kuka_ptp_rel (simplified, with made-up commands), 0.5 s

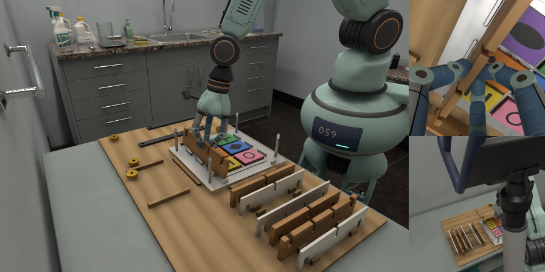R joints 29 33 117 32 12 135, 422 -231 83, 23 -6 -97, -94 24 -24, 5, tips 0 -16 146, 5 5 145, -7 5 144. Torso joints 291. Base. Camera 900 217 446, -64 -61 -46, -69 73 -1

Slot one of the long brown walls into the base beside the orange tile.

PTP_REL {A1 -1.47, A2 4.36, A3 -10.39, A4 -21.84, A5 14.02, A6 22.63}
GRIP(0.0)
SET_index({index_x 0.6, index_y -1.2, index_z 1.0})
